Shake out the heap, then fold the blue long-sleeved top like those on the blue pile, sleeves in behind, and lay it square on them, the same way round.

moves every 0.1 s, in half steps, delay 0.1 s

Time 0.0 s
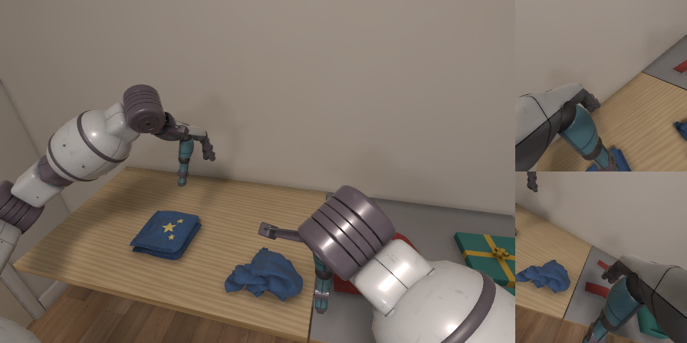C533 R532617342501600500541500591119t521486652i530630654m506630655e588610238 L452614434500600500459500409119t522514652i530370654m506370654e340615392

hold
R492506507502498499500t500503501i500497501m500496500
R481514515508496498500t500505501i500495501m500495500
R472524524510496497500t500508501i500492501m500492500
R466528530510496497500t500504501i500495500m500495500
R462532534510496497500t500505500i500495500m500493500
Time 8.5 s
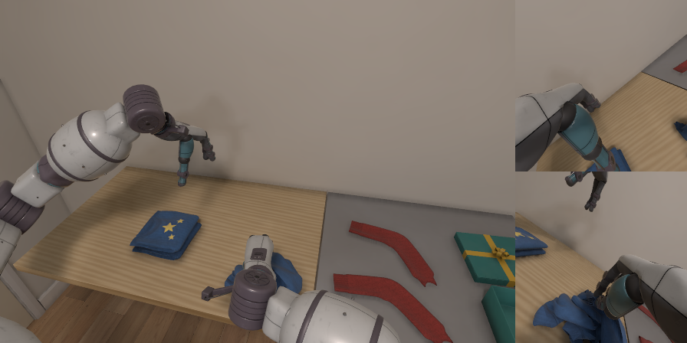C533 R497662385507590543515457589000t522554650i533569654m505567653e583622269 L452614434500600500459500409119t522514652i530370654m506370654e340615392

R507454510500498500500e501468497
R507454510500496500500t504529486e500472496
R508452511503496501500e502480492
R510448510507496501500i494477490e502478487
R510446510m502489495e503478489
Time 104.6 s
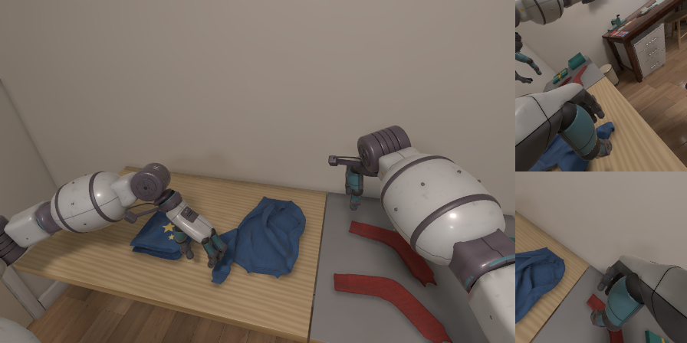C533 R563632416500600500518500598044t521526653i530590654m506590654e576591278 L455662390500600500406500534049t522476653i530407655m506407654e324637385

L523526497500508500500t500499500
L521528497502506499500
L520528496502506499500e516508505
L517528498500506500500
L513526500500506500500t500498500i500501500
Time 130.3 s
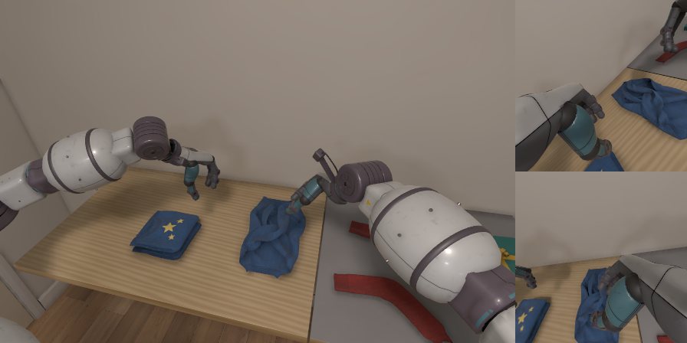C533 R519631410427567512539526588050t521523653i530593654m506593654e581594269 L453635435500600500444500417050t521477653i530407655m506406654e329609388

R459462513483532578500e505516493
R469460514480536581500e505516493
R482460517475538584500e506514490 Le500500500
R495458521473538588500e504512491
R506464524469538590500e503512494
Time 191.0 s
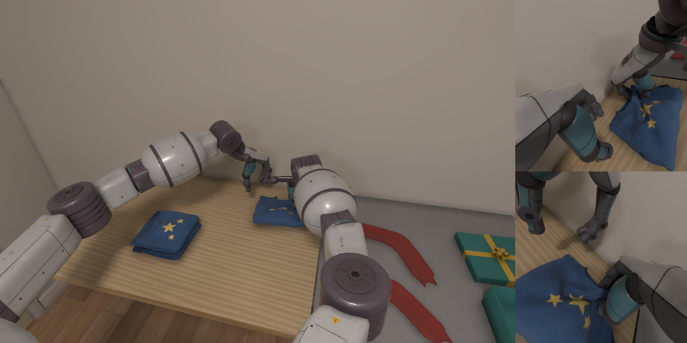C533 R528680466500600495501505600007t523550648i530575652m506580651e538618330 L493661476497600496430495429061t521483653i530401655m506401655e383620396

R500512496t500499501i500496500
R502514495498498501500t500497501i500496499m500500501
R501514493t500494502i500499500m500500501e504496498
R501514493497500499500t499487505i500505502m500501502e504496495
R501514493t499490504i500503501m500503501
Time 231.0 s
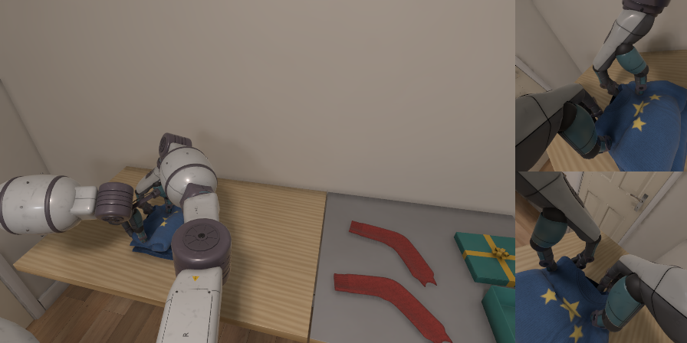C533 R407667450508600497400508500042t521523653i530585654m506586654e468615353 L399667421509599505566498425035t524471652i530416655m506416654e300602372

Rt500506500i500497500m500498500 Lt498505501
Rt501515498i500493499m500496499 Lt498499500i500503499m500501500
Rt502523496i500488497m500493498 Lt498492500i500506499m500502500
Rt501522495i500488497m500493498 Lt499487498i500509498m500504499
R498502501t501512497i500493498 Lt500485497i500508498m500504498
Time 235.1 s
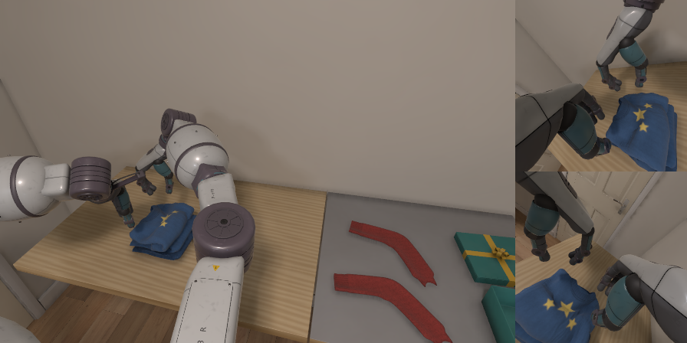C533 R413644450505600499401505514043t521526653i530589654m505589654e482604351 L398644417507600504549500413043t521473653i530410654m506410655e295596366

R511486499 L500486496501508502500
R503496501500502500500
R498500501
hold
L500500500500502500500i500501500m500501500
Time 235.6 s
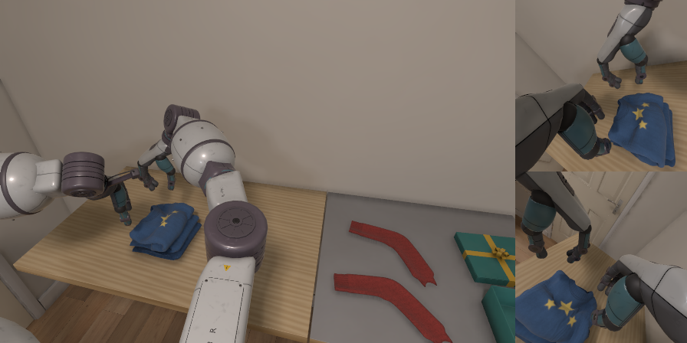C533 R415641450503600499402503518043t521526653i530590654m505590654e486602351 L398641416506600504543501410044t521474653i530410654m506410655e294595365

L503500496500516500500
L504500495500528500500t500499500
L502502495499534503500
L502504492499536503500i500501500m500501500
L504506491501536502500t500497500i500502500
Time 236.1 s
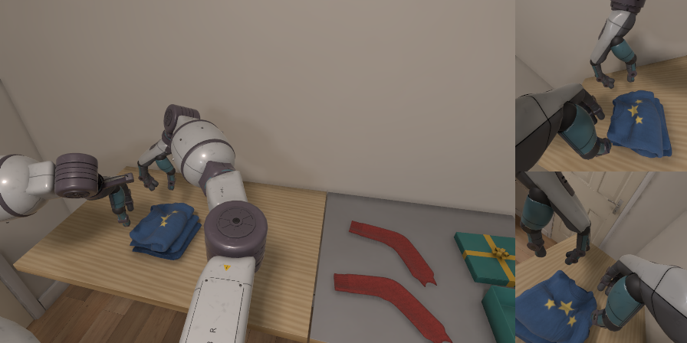C533 R415641450503600499402503518043t521526653i530590654m505590654e487602351 L398641415505600502527501404042t521473653i530410654m506410655e290597362

L504506491501536502500t500499500i500501500m500501500
L504506491500536500500t500498500m500501500
L504506491500536500500t501500500i500501500m500501500
L506506490500536500500t500497500i500502500
L506506490500536500500t500499500i500501500m500501500
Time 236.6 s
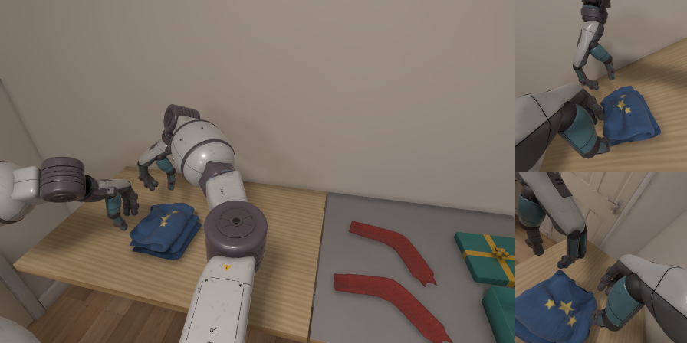C533 R415641450503600499402503518043t521526653i530590654m505590654e487602351 L400643413503600501493501400039t521471653i530412654m506412654e284602356

L506508490501534502500t500498500i500501500
L506508490501534502500t500501500m500501500
L507508492500536500500
L507508492500536500500t499500500i500501500m500501500
L507508492500536500500t500497500
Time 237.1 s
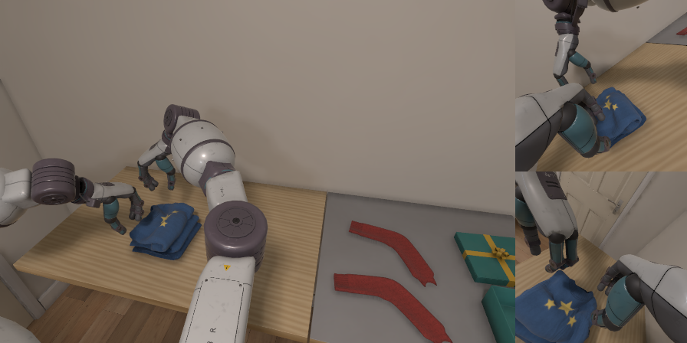C533 R415641450503600499402503518043t521526653i530590654m505590654e486602351 L402645410502600501460501408037t522470653i530414654m506413654e279606352

L509508491498536501500t500499500m500501500
L509508491499534503500t500498500i500501500
L507508492501534502500t500501500m500501500e496500493
L507510492500536500500e493500492
R500500500 L508508493499536498500t500501500m500501500e499504498
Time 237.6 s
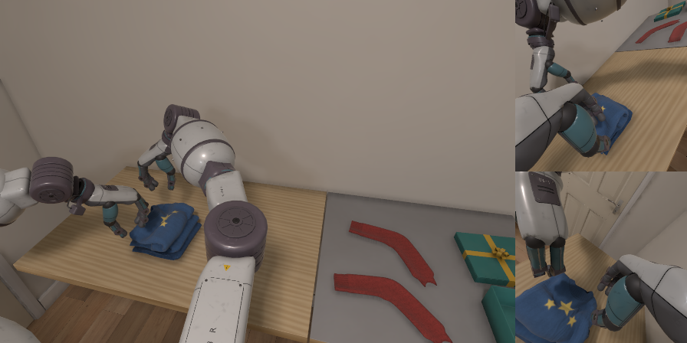C533 R415641450503600499402503518043t521526653i530590654m505590654e486602351 L404647407500600500432500427034t521469653i530415654m506414654e278607350

R501502502500502500500 L508510493500536500500e499500498
R503504505500506500500t500501500i500499500m500499500e506494499 L508510493500536500500e501500506
R507508508501508502500t500503500 L511508492499536498500t500499500
R507508510501506502500t500501500 L511512492497536499500
R509514513501506502500t500502500i500499500 L510510493500536500500
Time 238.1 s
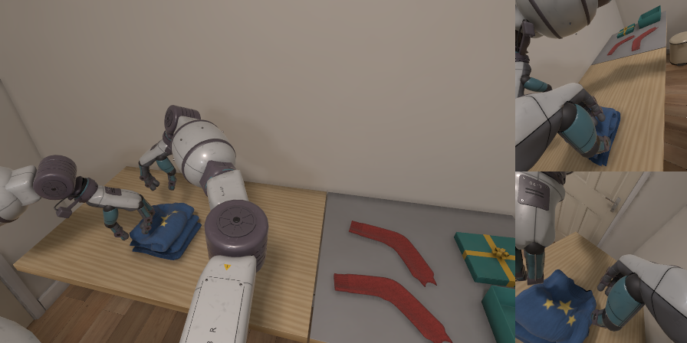C533 R416642451503600499402503522042t521527653i530589654m505589654e488602350 L406649405500600500411500454034t521469653i530415654m506415654e278608350

R511516517500506500500t501506499i500496499m500497499 L510512493500536500500i500501500
R512518518500506500500t500501500i500498500m500498500 L511512492500536500500t500497500m500501500
R512518518501506502500t500504500i500498500 L511512492500536500500t500499500
R513520520501508502500t500498501i500501501 L510514493498536501500
R516522521500508500500t499500500 L512514493498536501500e520494521
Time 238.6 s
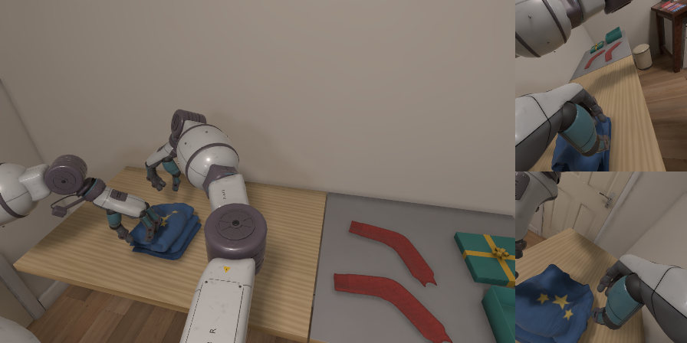C533 R419646455502600499404502527036t522531653i530587654m506587654e487605351 L409652403500600501401500487031t521467653i530416654m506416654e281608354

R513524520500506500500t500505499i500496499m500497499 L511514494500536500500e520492521
R513526520501506502500t500501500i500498500m500498500 L508512493500536500500
R512526518501506502500t500501500m501500500 L508514493498536501500
R513524516502506499500t500504500i500498500m500499500 L509516495500536500500
R510524515502508499500t500499500i499500500m500501500 L509516495500536500500
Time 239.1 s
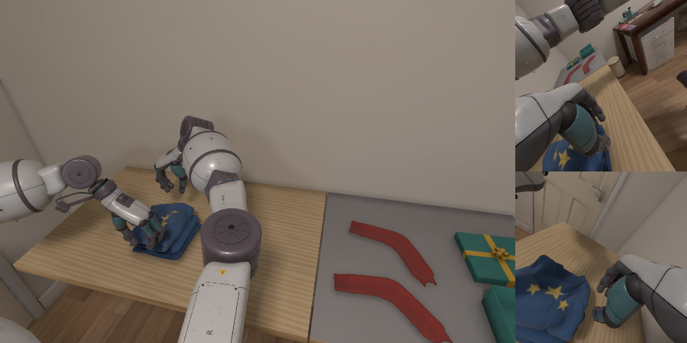C533 R422652461500600499406501533032t521533653i530585654m506585654e484608352 L411656401500600500402500521031t521467653i530416654m506416654e286607360

R508526511501508502500t500503500i500497500m500498500 L507516496498536501500i500501500m500501500
R507526508501506502500t500498500i500499500m500499500 L507516496498536501500t500497500
R507526505500506500500t500501500i500499500m500500501 L505518497500532500500t500499500e526496522
R504526503t500498500m500499500 L504520498501520502500t500501500
R502528499 L502524499t500501500
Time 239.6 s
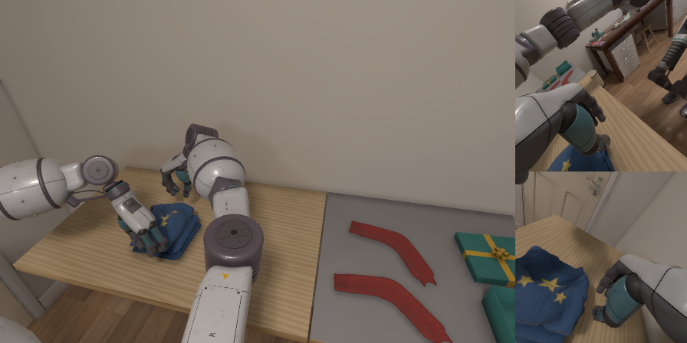C533 R425659464500600500408500539029t521534653i530583654m506585654e485612352 L413661400501600500415501552029t522466653i530417654m506417654e293608367

R502532499e510512497 L502528499t500501500
R503532501m500499500 L503528501
R503524501 L504522503
R502518499 L502516504
R500508496 L502508504
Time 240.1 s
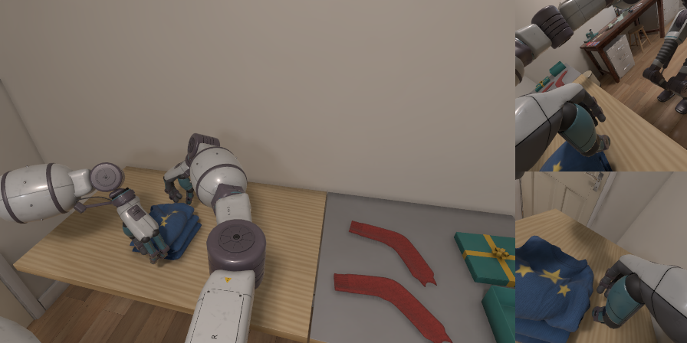C533 R425667464500600500408500540030t521533653i530583654m506583654e486616352 L414667400500600500416500555030t521467653i530417654m506417654e295610368

R498502492 L501502506
R497500490 L504500511
R496500489 L505500518
R497502486 L505500522
R498500483 L505500522
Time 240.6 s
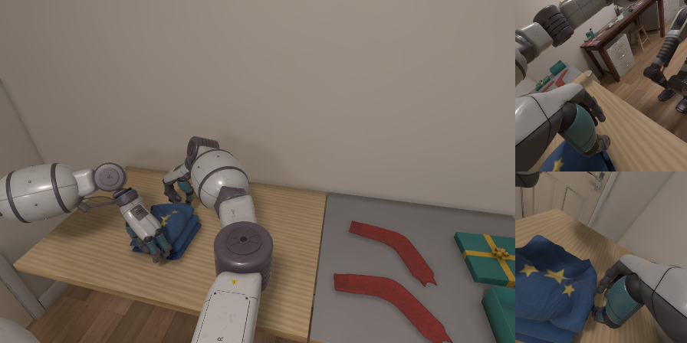C533 R425668462500600500408500539030t521533653i530583654m506583654e490617351 L415668403500600500416500555030t521467653i530417654m506417654e296610370

R495500482 L506500519e515492510
R495500487 L506498519
R497500490 L503498514
R498502492 L500502509
L501500506
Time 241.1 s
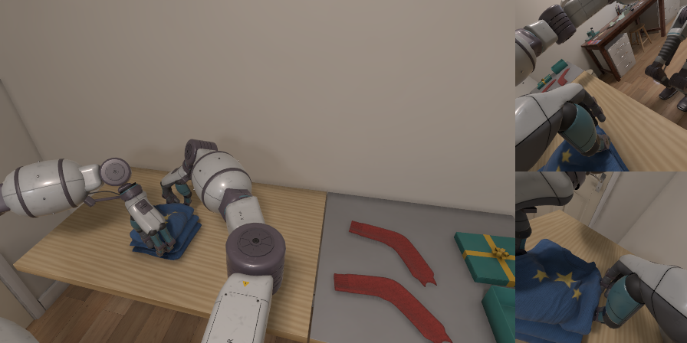C533 R424668458500600500408500540030t521533653i530583654m506583654e495617350 L416668408500600500416500555029t522467653i530417654m506417654e299609372

Lt498502500
Lt497502500
Ri501500500 Lt496503500
Rt500500501
Lt496503500
Lt496503501
hold
Ri501501501
hold
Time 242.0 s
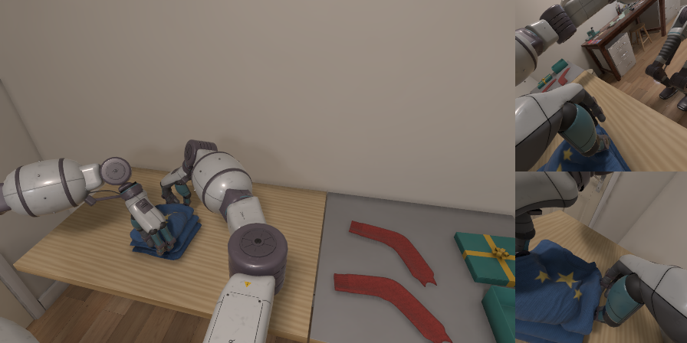C533 R424668457500600500408500540030t521533654i530583654m506583654e496617350 L416668408499600500416499555030t521467653i530417654m506417654e300609372

R498500501 L500504500
R499500507 L497502490
R503500514 L494500481
R504498520i500500499 L494498476t499502500
R504494520t500500499i499499499 L493496474t502499499
R504492516 L493492479
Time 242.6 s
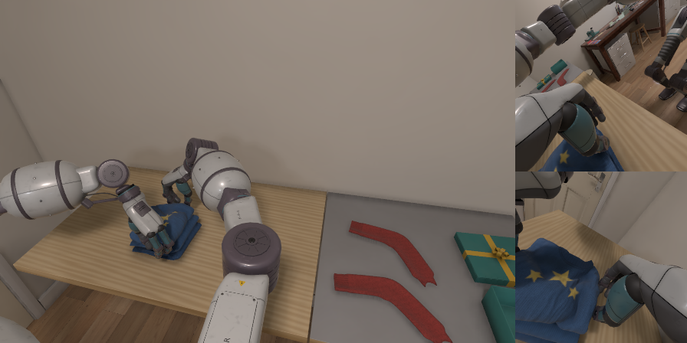C533 R424668460500600500408500539030t521533654i531584655m506583654e492617350 L415668405500600500416499555032t519469654i530417654m506417654e298610370

R505490509 L495490482t502498500
R506484503502504499500 L493486492499492498500
R510478497 L493480499499486498500
R514468492500506500500 L488468502500484500500
R518460488500506500500e539472492 L484460504500482500500e481486481
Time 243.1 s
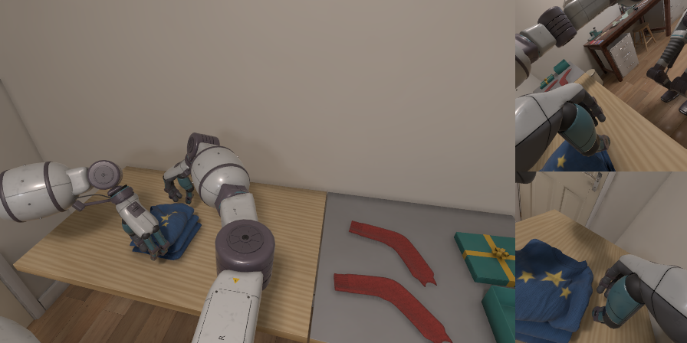C533 R426664462500600500409500541030t521533653i530583654m506583654e491615351 L414664401500600500413500550030t521467653i530417654m506417654e294609367

R524450485500506500500e543466491 L480454509500482500500e478484480
R526448481500506500500e547468486 L478452510500482500500
R526446481501506502500e545468487 L476450511500482500500
R524450482498504501500 L475452509500482500500
R523452483498504501500 L478456510498484501500
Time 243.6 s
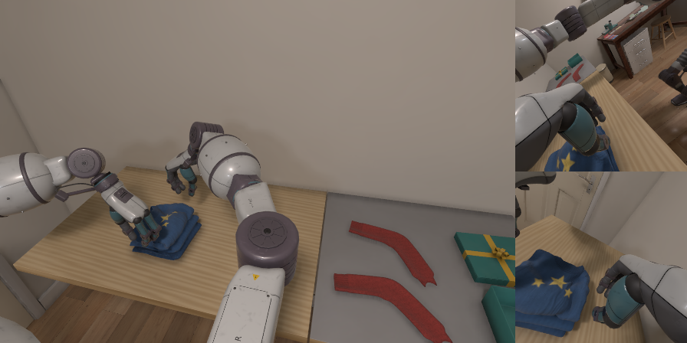C533 R432652458500600501411500546030t521533653i530583654m506583654e502607347 L408652404500600501406500535030t521467653i530417654m506417654e288606362

R519462485498504501500 L481464508498486501500
R512478493500504500500 L491480505500490500500
L496494502
hold
hold
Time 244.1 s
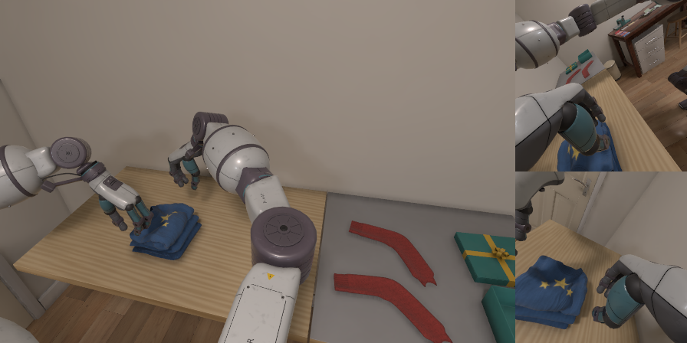C533 R436643455500600500413500549030t521533653i530583654m506583654e508602345 L404644405500600500403500524030t521467653i530417654m506417654e285605358

hold
hold
Lt508497500i500493501m500498501
Lt538480496i502468500m500482504
Lt560457480i505435488m499450504
Lt557436460i506425474m500414485
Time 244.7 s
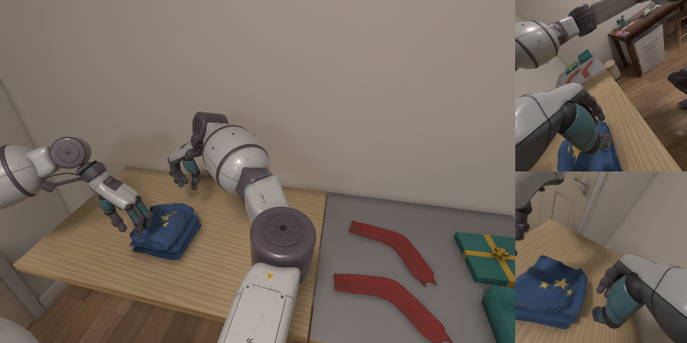C533 R436643455500600500413500549030t521533653i530583654m506583654e508602345 L404645405500600500403500525033t533463654i530407655m506413656e285605358

Lt523428446i506439467m501416469
Lt494443455i503470477m501445469
Lt484468475i502488488
Lt487487491i501495494m500492492
Rt500499500i500501500m500501500 Lt493496499m500497497
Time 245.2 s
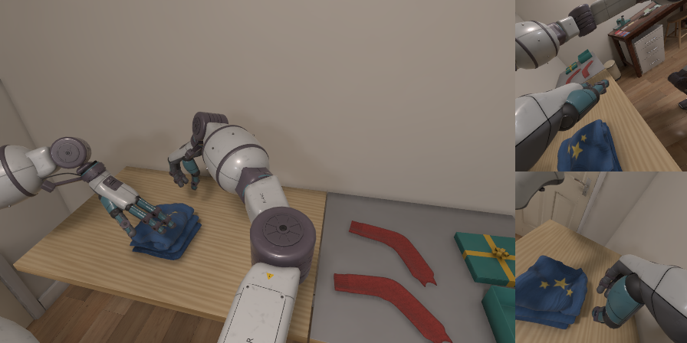C533 R436643455500600500413500549030t521533653i530583654m506583654e508602345 L404645405500600500403500525036t580376594i537327623m506313629e285605358

R504494498500502500500t500497500i500503500m500503500 L504502503501494497500t497499500
R509484495500508500500t500499500i500501500m500501500 L506506506503482494500
R515476494500512500500t500496500i500504500m500504500 L507508508505476493500t500500499
R517470493500512500500t500499500i500501500m500501500e521474489 L507508508505474493500t499499499
R520470491500510500500t500496500i500504500m500504500e523472488 L507510508505472493500
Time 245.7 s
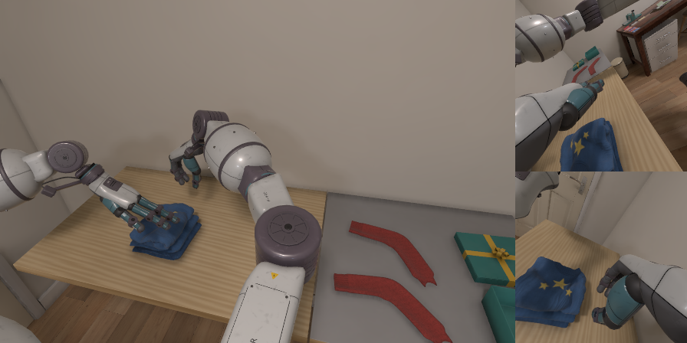C533 R438641454500600500415500553034t521531653i530585654m506585654e511600344 L405646407503600502401503514036t573373593i538323619m506310626e283607356

R524470489500510500500t500499500i500501500m500501500 L507512510504472491500
R526474488500512500500t500496500i500504500m500504500 L510512510506474490500
R528476489500512500500t500499500i500502500m500502500 L510512510506474490500
R529482486498514501500t500496500i500504500m500504500 L510512510505474493500
R533486485500518500500t500499500i500501500m500501500 L511514512505474493500
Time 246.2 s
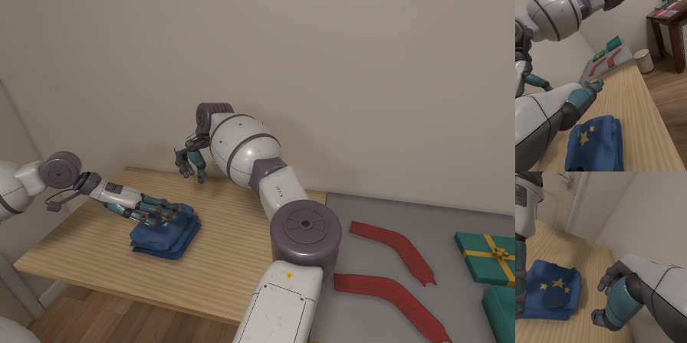C533 R444633452500600500422500562043t521527653i530590654m506590654e518594340 L408649409509599508401510488035t572372592i538323619m506310626e278609351

R536488483500518500500t501496500i500503500m500503500e542478473 L511516512507474492500
R543490479500520500500t501499500i500501500m500501500e546476468 L510516510507474492500
R547490474500520500500t500496500i500503500m500503500e551480463 L510516510505474493500e492502493
R550490471500520500500t500499500i500501500m500501500e551480461 L512518509505474493500e494496494
R556488469500520500500t500496500i500504500m500503500e552478458 L513516511507474492500
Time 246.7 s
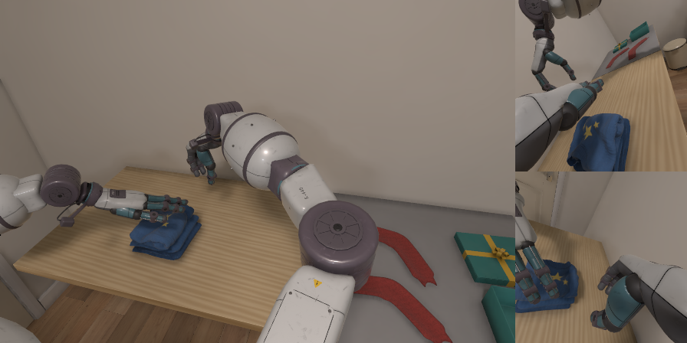C533 R455630446500600500434500575049t521524653i530593654m506593655e530589332 L411653413513598515408518464035t572372592i538323619m506310626e277611349

R559492466498520501500t500499500i500501500m500501500e551480456 L511520508507474492500
R561490465500520500500t500496500i500503500m500503500e551476452 L510518510505474493500
R563492461500518500500t500499500i500501500m500501500e552480449 L510518510505474493500
R567492459500518500500t500496500i500503500m500503500e553484446 L512518509505474493500
R569492460498520501500t500499500i500501500m500501500e550486446 L511520508507474492500
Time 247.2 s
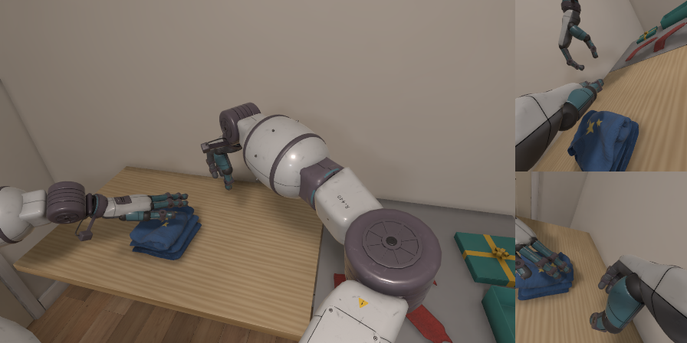C533 R471627437500600500449500586056t521520653i530596654m506596655e545583319 L414657416516596523422526444035t572372592i538323619m506310626e277611350

R568492458498520501500t500496500i500503500m500503500e546484446 L509518509507474492500
R568492458500520500500t500500501i500501500m500501500e545486444 L508520507505472493500
R568492458499520498500t500497500i500503500m500503500e540484444 L509520509505472493500
R568492458499520498500t501500500i499500500m500501500e537484443 L510518506505474493500
R568494458500520500500t500496500i500503500m500503500e537492446 L507520505505474493500
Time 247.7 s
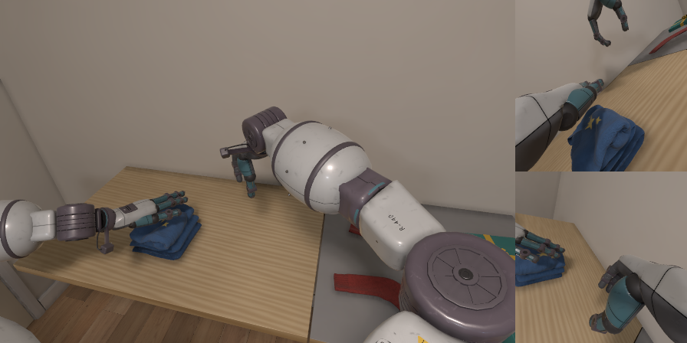C533 R489625426500600500466500594061t521517653i530599654m506599655e558579304 L417662419516593532441535427035t572372592i538323619m506310626e280613354

R567494459500520500500t500499500i500500501m500501500e536494444 L507518505505474493500
R565494460498520501500t500496500i500503500m500503500e530492447 L506520503505474493500
R561496462498518501500t501500500i501500500m500501500e527492449 L505520504506472494500
R558496464499518498500t500497500i500504500m500503500 L504518503506472494500
R556496465499520498500t500499500i500501500m500501500 L504518500503474494500
